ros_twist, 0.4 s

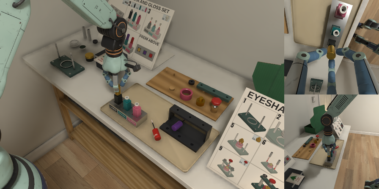R 461 105 127, 0 0 -100, -99 15 0, 27, tips 0 -22 147, 18 11 146, -18 11 147. Base. Camera 50 -519 766, 48 55 -68, 76 -65 0

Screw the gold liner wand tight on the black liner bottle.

twist: {linear: {x: 0.001, y: 0.001, z: 0.000}, angular: {x: 0.00, y: 0.00, z: -0.30}}
gripper: {position: 0.006}
thumb: {thumb_x: 0.000, thumb_y: 0.015, thumb_z: 0.000}
index: {index_x: -0.006, index_y: -0.003, index_z: 0.003}
middle: {middle_x: 0.012, middle_y: -0.007, middle_z: 0.000}
cmd_vel: {linear: {x: 0.000, y: 0.000}, angular: {z: 0.000}}
